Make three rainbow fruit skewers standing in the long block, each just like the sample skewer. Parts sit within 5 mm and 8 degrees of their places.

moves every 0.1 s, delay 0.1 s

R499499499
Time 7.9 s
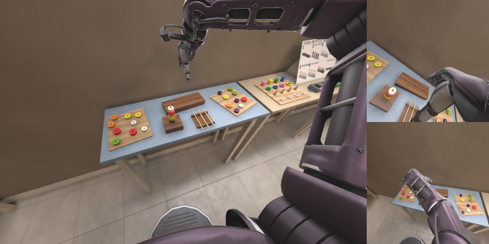C550 R500553355500600500480500598081t513490603i518589604m503590605r489590602l476588586e565509300

Rm500499500
Ri498500500m500484499r500491501l500498501
Ri496500500m500463488r500464495l502480506
Ri496500500m501453468r502447473l505455497
Ri497500500m502465463r502458456l506449473
Rm501485474l503469461
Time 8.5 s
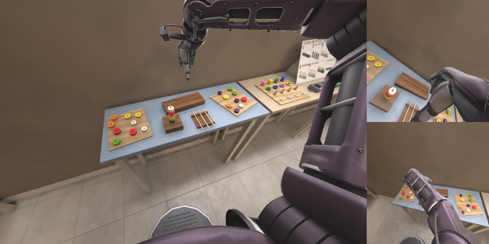C550 R500553355500600500480500598064t513490603i514589604m504544584r490542586l479553589e565509300

Rl502491469
Rm500499495l500500489
Rt500501500i500499500m500500496r500500496l501500495
R499501499t500508501i500491500
R499502499t500512496i500486493
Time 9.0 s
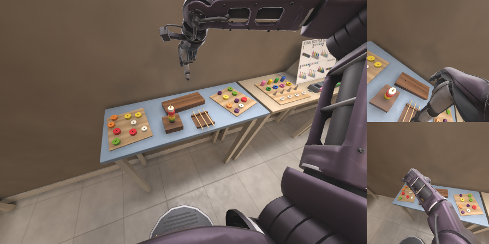C550 R500553355500600500480500598059t513491603i513587604m505536563r491533557l482533551e565509300

R499502499t500514490i500485487
Rt500512487i500489488
Rt500511490i500490494
Rt501511495i501490498
Rt501510498i502488500
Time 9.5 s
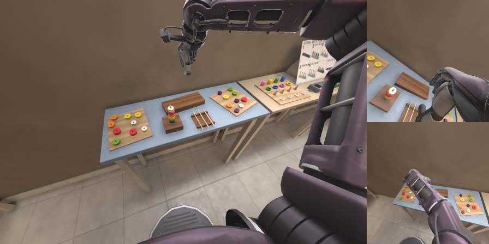C550 R500553355500600500480500598027t513511591i513565592m505537563r491533556l482533550e565509300

Rt501512500i501489500
R499500498i501495500
R498499497i500497500
Rt500501500
Rt500499498i501492497m500500499r500501498
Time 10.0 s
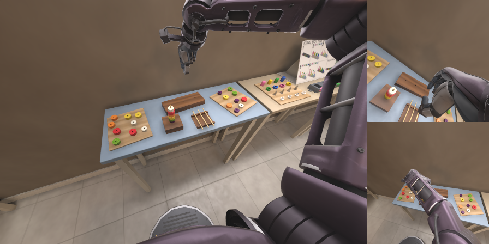C550 R500553354500600500480500598008t514525591i515554592m505536562r491533556l482533550e565509300

Rt500499500i500499500m501500500r500500499
Rt501504498i501495498r500500499
Rt500502500i499502501m500500501r500500501 B501500501
B509497507
B523493518
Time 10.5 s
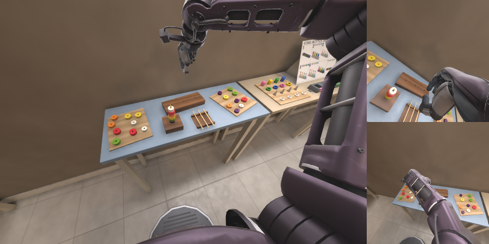C550 R500553354500600500480500598004t515526590i515550591m506536562r491534555l482533550e565509300

Ri500502500 B537489530
R499504508i500501500 B548486539
B554484544
B555484544
B548486539
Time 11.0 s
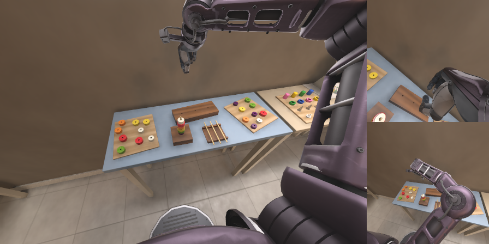C550 R500554355500600500480500598006t514526590i515553591m505536563r492534556l482533550e566509295

B538489531
B525493521
B511497509
hold
hold
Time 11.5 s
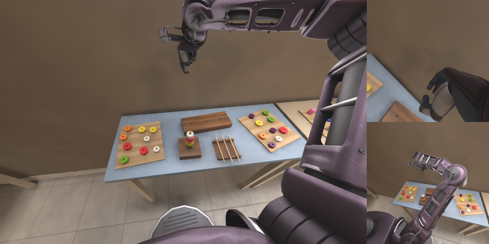C550 R500554353500600500480500598006t514526590i515553591m505536563r492534556l482533550e566508298

hold
hold
hold
hold
hold
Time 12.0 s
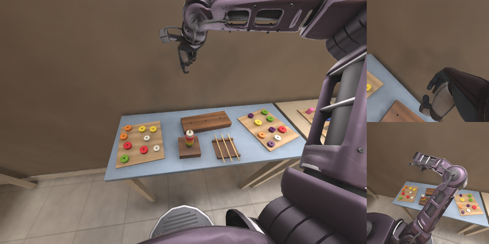C550 R500554354500600500480500598006t514526590i515553591m505536563r492534556l482533550e565509299

hold
R499502499
R499508499e501509500
R499517499e501518500
R499523499e501523500
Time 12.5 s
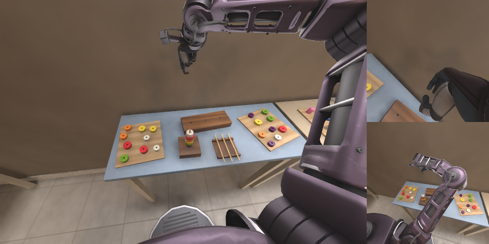C550 R500554354500600500480500598006t514526590i515553591m505536563r492534556l482533550e566508300

R499525499e501523501
R499523499e501521500
R499519499e500520499
R499512499e500517498
hold
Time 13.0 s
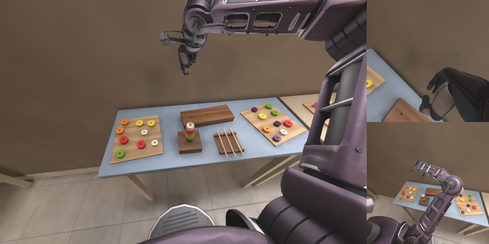C550 R500555355500600500480500598006t514526590i515553591m505536563r492534556l482533550e566508300

hold
hold
hold
hold
R498500498499500501500
R491504492495499506500
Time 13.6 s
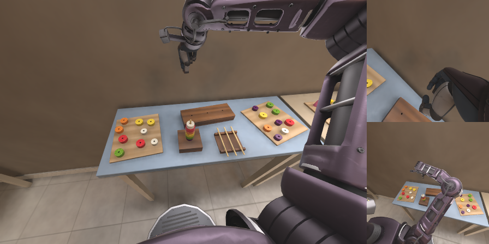C550 R500554354500600500480500598006t514526590i515553591m505536563r492534556l482533550e565509300

R478510483488499516500
R465513472479500528500e509516507
R456508463471502538500e512521508
R454496460465505544500e514527509
R458482464461508546500e515530508
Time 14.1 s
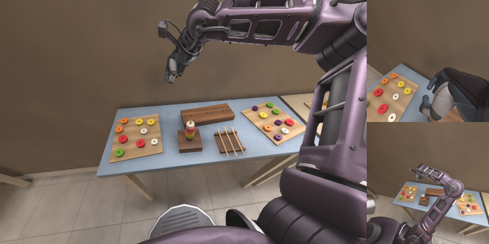C550 R483557341456584468476524594006t514526590i515553591m505536563r492534556l482533550e569515303

R468472474461510543500e515529506
R480469486464511536500e513525504
R489473495471510528500e511520502
R495483499481507517500
R497493499492503507500
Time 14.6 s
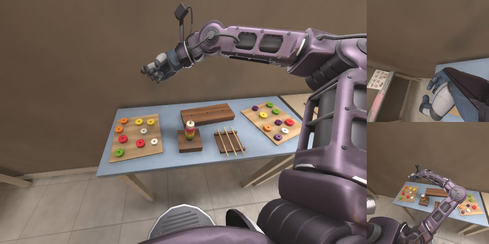C550 R470542332415513450464557574006t514526590i515553591m505536563r492534556l482533550e575528305

R498498499498501502500
hold
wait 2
R500500500499501500500
R500499503496504502500
R501497509492509504500e504503499
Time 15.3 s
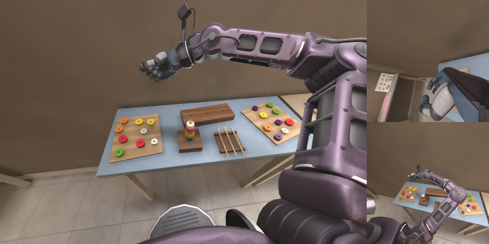C550 R469541332413507451464559572006t514526590i515553591m505536563r492534556l482533550e576529305

R503495515487514507500e506504498
R505494519482517510500e507504497
R507493522478519513500e508504496
R510492525475521516500e508505496
R514491525473520519500e510506495
